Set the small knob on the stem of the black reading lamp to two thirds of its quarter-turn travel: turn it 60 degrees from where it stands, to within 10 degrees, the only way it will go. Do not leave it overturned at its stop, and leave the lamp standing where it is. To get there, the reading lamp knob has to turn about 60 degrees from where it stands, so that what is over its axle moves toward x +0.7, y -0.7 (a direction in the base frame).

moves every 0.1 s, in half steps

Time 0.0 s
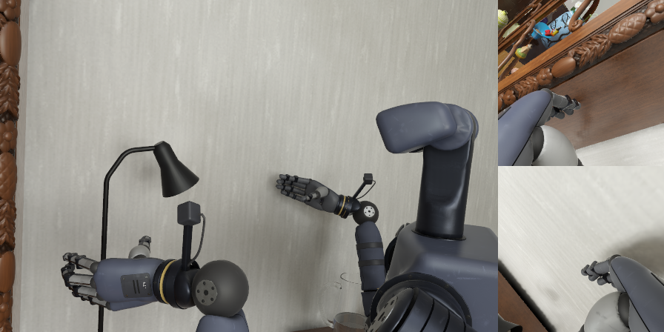C505 R534540561415494447451467581096t515488623i521606624m504606625r487607622l472604602e597625533 L450552424455497589587478543096t515512623i521394624m504394625r487393622l472396602e507626374

hold
R500494500 L500494500
R500480500e501482502 L500480500e498480501
R500464500e500464500 L500464500e500464500
R502454499e500454500 L502454499e500454500
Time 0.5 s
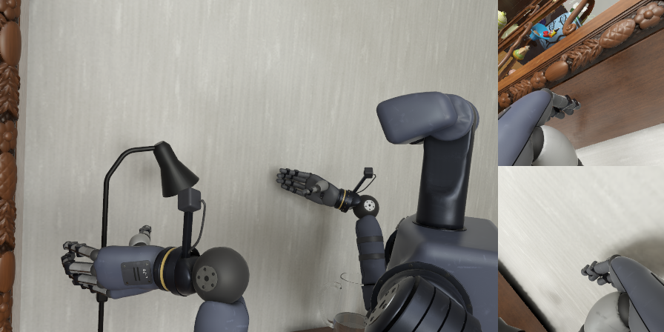C505 R534535561415494447451467581096t515488623i521606624m504606625r487607622l472604602e597620534 L449546424455497589587478543096t515512623i521394624m504394625r487393622l472396602e506622374

R502454499e499456503 L502454499e498456501
R500460500e499460498 L500460500e502460499
R500474500e500472493 L498474501e509472496
hold
hold
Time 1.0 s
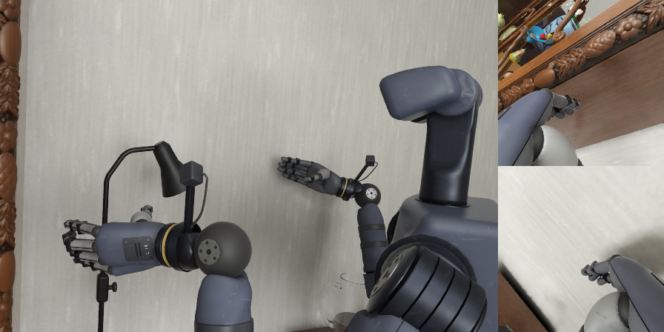C505 R535528561415494447451467581096t515488623i521606624m504606625r487607622l472604602e597612533 L450539424455497589587478543096t515512623i521394624m504394625r487393622l472396602e507613374

hold
hold
L500500500
hold
R499500498i501500500r500494501l500499500
Ri502500500m501500500r500467498l502482507
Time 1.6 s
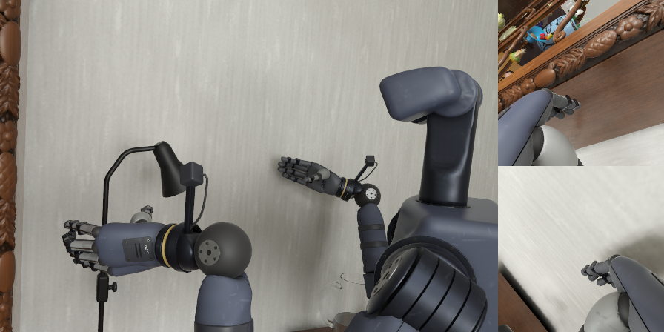C505 R534528561416494447451467581096t515488623i522605624m504606625r487603622l472603603e597612533 L450539424455497589587478543096t515512623i521394624m504394625r487393622l472396602e507613374

Rm502500500r502438474l505451500
Ri502500500m502500500r502444453l507437475
Rr503469452l505456455
Rl503483458
Rl500499479
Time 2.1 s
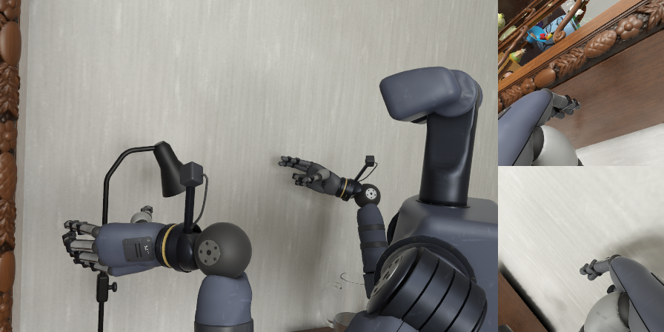C505 R534528561415494447451467581096t515488623i524605624m506606625r490540572l478538567e597612533 L450539424455497589587478543096t515512623i521394624m504394625r487393622l472396602e507613374

Rl501500496
R499502498499500498500t500507501i500490501m500493500r500500496l501501498
R493508493496500498500t500512501i500485501m500488500
R483518485492500496500t500512501i500486500m500488500l500501498
R472532476484500491500t500513500i500489500m500488500
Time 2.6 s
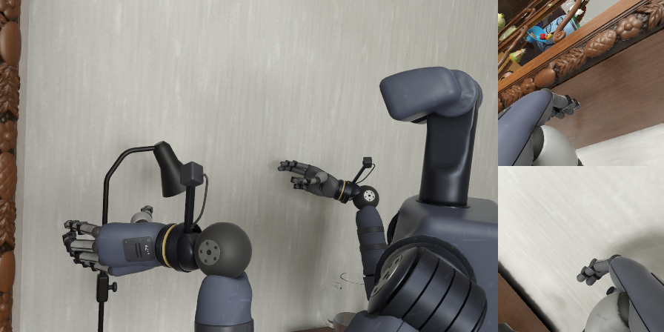C505 R533530560415494447451470582080t515499624i524591625m506596625r490540567l479539560e598613532 L450539424455497589587478543096t515512623i521394624m504394625r487393622l472396602e507613374

R461546466479502487500t500512500i500495500m500488500
R450556457474502486500t500511500i500494500m500489500
R443562451470502484500t500505500i500495500m500495500
R438566447469502482500i500499500e493526454
R436568447468502481500t500511499i499495500m500495499r500501498l500500498e486524454
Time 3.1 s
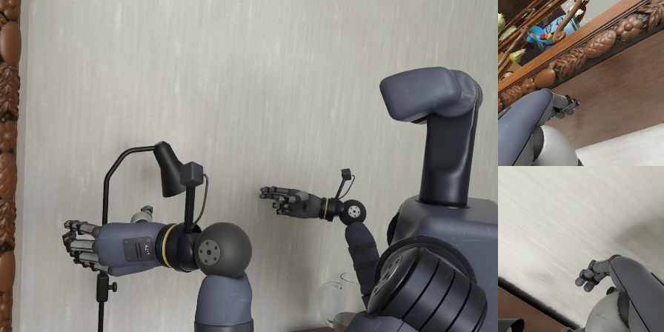C505 R519545548414493450450497587057t515511624i524583625m506583625r490540567l479539560e598620520 L450539424455497589587478544096t515512623i521394624m504394625r487393622l472396602e507613374

R433568446468502481500t500501500i500499500m500499500r500500499l501500500e480520456
R433566446468502481500t500509499i500493499m500494499r500501498l500500499e476518456
R432566445468500481500t500496500i500501500m500501500r500500501l500500501e467518455
R432564445468500481500e464514457
R430562446468502481500r500500501e478508474
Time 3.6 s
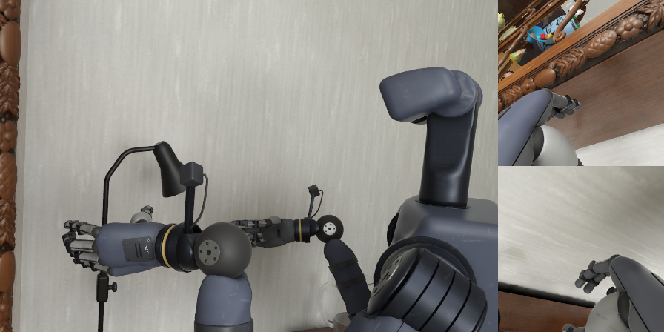C505 R501563534412493453453532582050t515515624i523580625m506580625r490540566l478539559e591625508 L450539424455497589587478544096t515512623i521394624m504394625r487393622l472396602e507613374

R429562444469502479500e487502492
R427562445469502479500e482498498
R427558448468502481500e473496503
R424556447467502479500e466494506
R423552446467500479500e462490518
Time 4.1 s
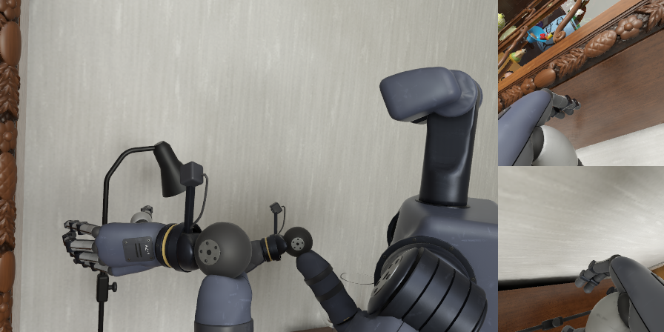C505 R481579519410496456463562569053t515513624i523581625m506581625r490540566l478539560e585625507 L450539424455497589587478544096t515512623i521394624m504394625r487393622l472396602e507613374

R420550445468500481500e455488518
R420546448468502481500e447486518
R421538450469502482500e441482516
R426530453472502483500e442476522
R430524460474502483500e442474522
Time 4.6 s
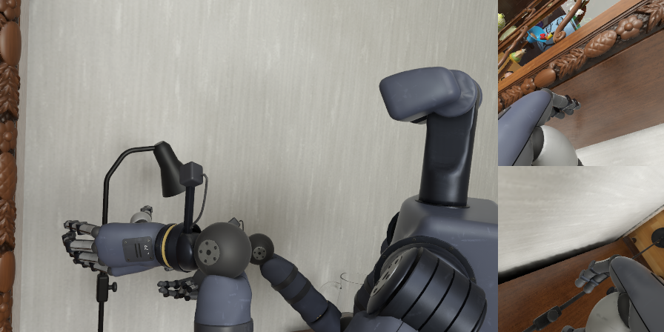C505 R460590505409498458476584548053t515513624i523581625m506581625r490540566l478539560e571620511 L449539424455497589587478544096t515512623i521394624m504394625r487393622l472396602e507613374

R437518467479500487500e446476512
R448510472484500491500e453478509
R460504479489500495500e466480511
R472500487
R487500494
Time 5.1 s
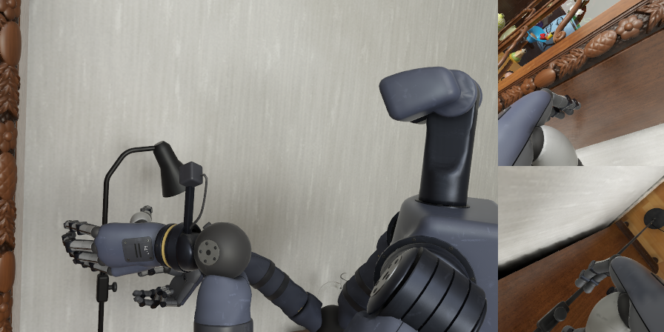C505 R446593499409500459483591537053t515513624i523581625m506581625r490540566l478539560e560615514 L449539424455497589587478543096t515512623i521394624m504394625r487393622l472396602e507613374

R496500498
hold
hold
R488500493t500506500i500495500m500496500e491494504
R479498487e481488508
R470498484i500495500m500496500e476480514
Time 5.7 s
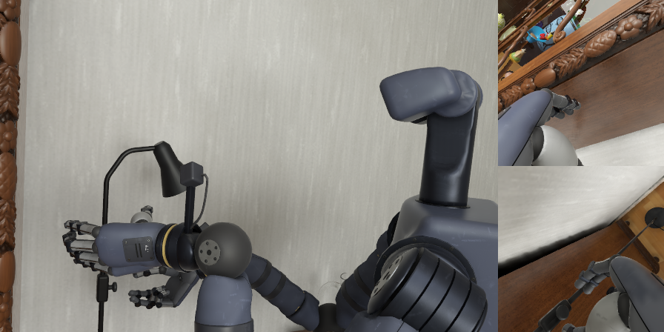C505 R444593497409500459483591537046t515517624i523578625m506578625r490540566l478539560e558614514 L450539424455497589587478543096t515512623i521394624m504394625r487393622l472396602e507613374

R466500482t500504500i500495500m500496500e473476518
R467500483t500503500i500495500m500496500e473474518
R471500486t500503500i500495500m500496500
R476498489t500503500i500495500m500496500
R484500491t500503500i500495500m500496500
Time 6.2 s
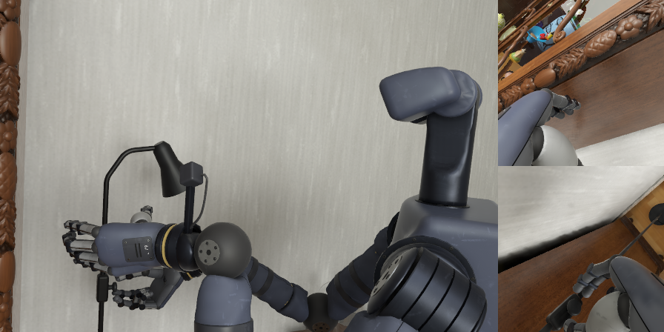C505 R436593493409500459483591537035t515521624i523571625m506573625r490540566l478539560e552609516 L450539424455497589587478544096t515512623i521394624m504394625r487393622l472396602e507613374

R492500496t500503500i500495500m500496500
Rt500503500i500495500m500496500
Rt500503500i500495500m500496500
Rt500504500i500495500m500496500
Ri500495500m500496500
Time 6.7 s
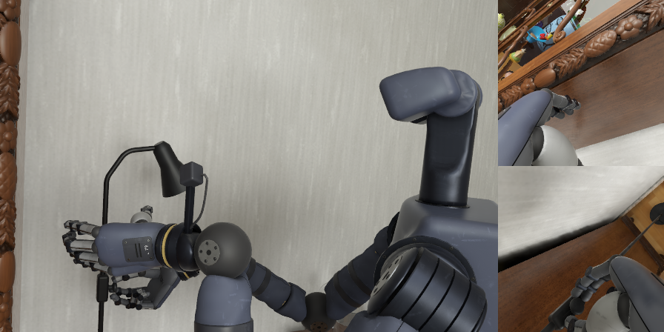C505 R435593493409500459483591537024t515526624i523563626m506566625r490540566l478539560e551609516 L450539424455497589587478543096t515512623i521394624m504394625r487393622l472396602e507613374

Rt500504500i500495500m500496500
Rt500504500i500499499m500496500
Rt500504500i500500499m500496500
Rt500499500m500496500
Rm500498500
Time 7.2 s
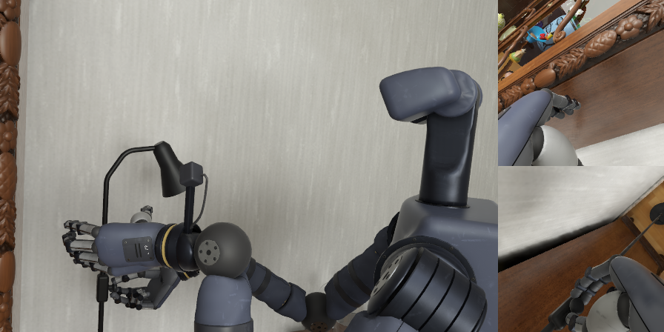C505 R435593493409500459483591537018t515528624i524562625m506561625r490540566l478539560e551609516 L449539424455497589587478543096t515512623i521394624m504394625r487393622l472396602e507613374

Rt500507498i499496499m500498499r500500499l501500499
Rt501514496i499494498m500495497r500500497l501500497
Rt501513497
Rt501513496i499494498r500500497
R503500501499498498500m500494498r500500497l501500498
R503500501495498496500t501513496i499493498l501501498e499494510
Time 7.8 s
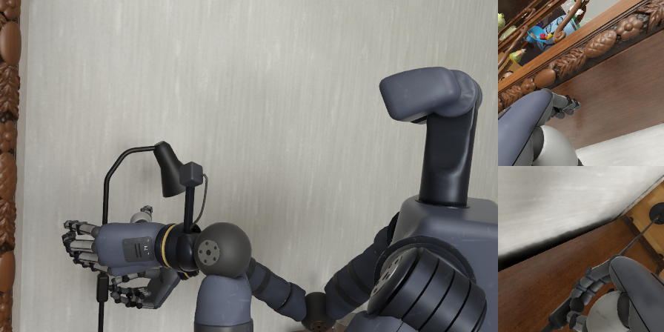C505 R435593493409500458483591537014t515531624i524561625m506561625r490540563l479539556e551608516 L449539424455497589587478543096t515512623i521394624m504394625r487393622l472396602e507613374

R500500500492500496500r500500497l501500498e498490516
R500500500483500492500t501514496r500500497l500500498e496486519
R501500502476500489500m500493497l500500498
R501500502471500486500i499492498r500501497l500500498
R502500499468500485500t501515496l500501498
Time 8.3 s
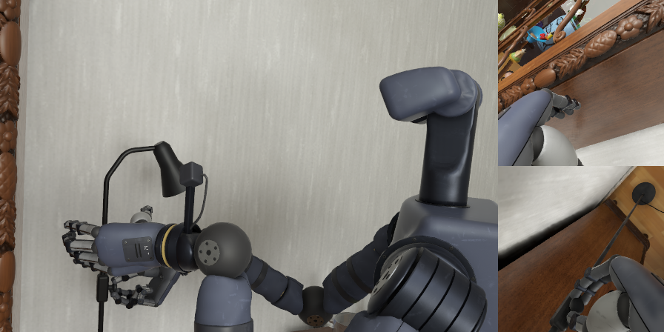C505 R435593493409500458492598518014t515531624i524560625m507561625r490540558l479540553e549606519 L449539424455497589587478543096t515512623i521394624m504394625r487393622l472396602e507613374

R500500500466500484500r500501498
R500500500466500484500t502516495i498492497r500501499l500501499
R500500500466500484500r500501499l500501499e493490507
R500500500467500483500e495486518
R501500502467500483500t502517494m499492496r499501499
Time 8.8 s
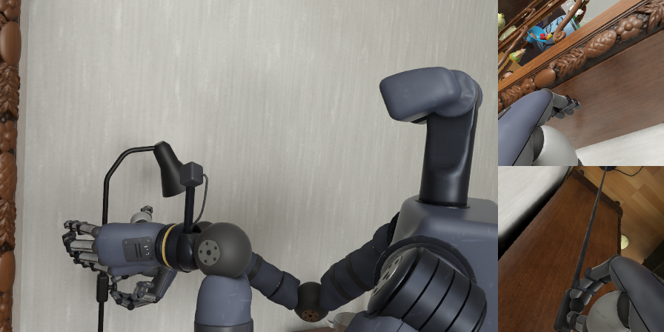C505 R435593493409500458507599486014t515531624i524560625m507561625r490542557l478542551e547604519 L450539424455497589587478543096t515512623i521394624m504394625r487393622l472396602e507613374

R501500502467500486500r499501499
R500500500467500486500t503518494i498491497
R500500500467500483500r500501499
R500500500467500483500e493490504
R500500500468500485500e498488516
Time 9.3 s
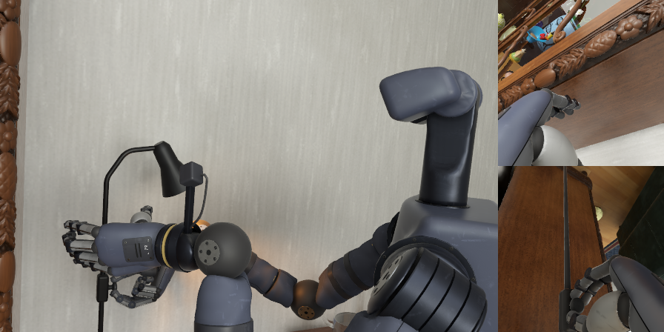C505 R435593493409500458519590460014t516531624i524560625m506560624r490543556l478542551e545602519 L450539424455497589587478543096t515512623i521394624m504394625r487393622l472396602e507613374

R501500502472500487500
R501500502476500489500
R500500500483500492500
R500500500489500495500
R501500502493500497500
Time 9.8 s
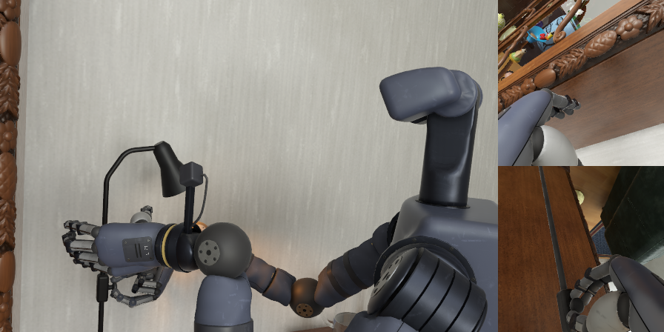C505 R435593493409500458526578443014t516531624i523560625m506560624r490543556l478542551e544601520 L450539424455497589587478543096t515512623i521394624m504394625r487393622l472396602e507613374

hold
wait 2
Rt501509498i499495499m500496499
R500500500499500498500t499500500i500499500m500499500
Rt500498500i500501500m500501500
R503500501t500498500i500503500m500503500
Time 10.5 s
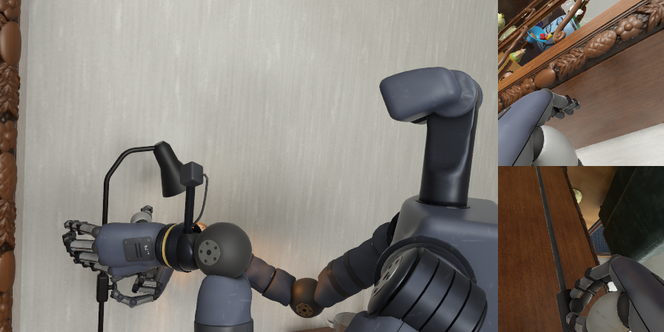C505 R435593493409501458527577442017t515529624i524562626m506562625r490543556l478542551e544601519 L450539424455497589587478543096t515512623i521394624m504394625r487393622l472396602e507613374

R512500507t500497500i500504500m500504500
R525500512t500493500i500509500m500509500r500499502l500499501
R547500519t500484500i500516500m500516500r500498506l501497503
R562500528t500478500i500523500m500523500r500499504l501498505
R571498534t500474500i500526500m500526500r500497504
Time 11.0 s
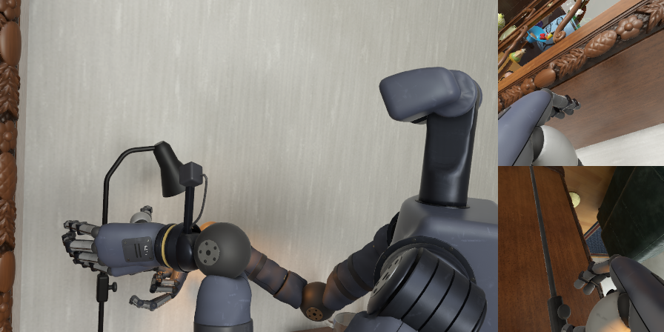C505 R446593498409501459527577442057t515511624i524583626m506583625r490541560l479539555e551605523 L450539424455496589587478543096t515512623i521394624m504394625r487393622l472396602e507613374

R574498535t500477500i500525499m500527500r500499505l500500502
R573500533t500483499i500517499m500519500l500500502
R570500530t500490499e559518516
R555500526t500495499i500503499r500500502l500500502
R537500516r500500501
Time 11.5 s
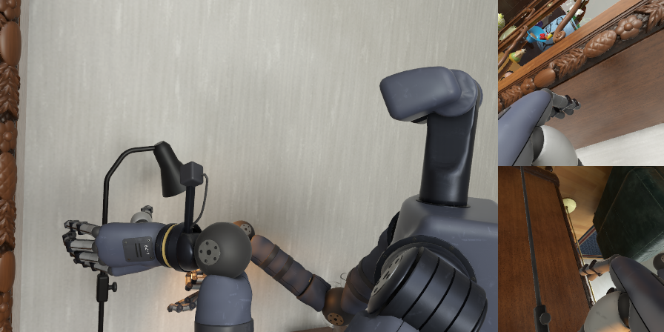C505 R463593506409501459527577442096t515489623i524605625m506606625r490540565l478539558e567609529 L450539424455497589587478543096t515512623i521394624m504394625r487393622l472396602e507613374

R517500508l501500502
Ri500501500
hold
hold
hold
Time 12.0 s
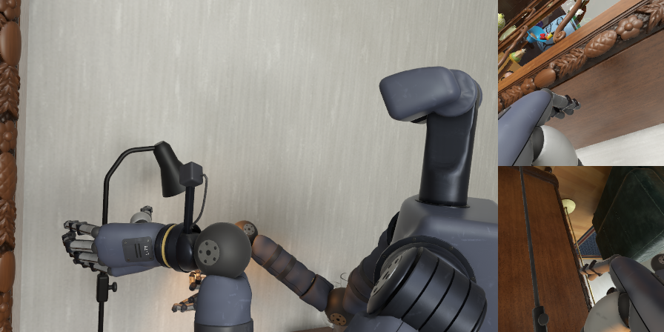C505 R464593506409501458527577442096t515488623i524606624m506606625r490540566l479539559e569609530 L449539424455497589587478543096t515512623i521394624m504394625r487393622l472396602e507613374

hold
hold
hold
hold
hold
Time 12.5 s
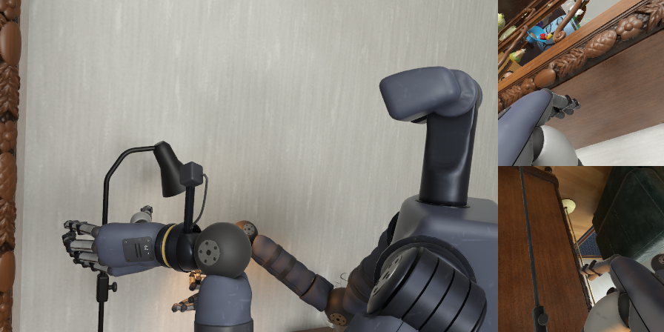C505 R464593506409501458527577442096t515488623i524606624m506606625r490540566l479539559e569609530 L450539424455497589587478543096t515512623i521394624m504394625r487393622l472396602e507613374

done
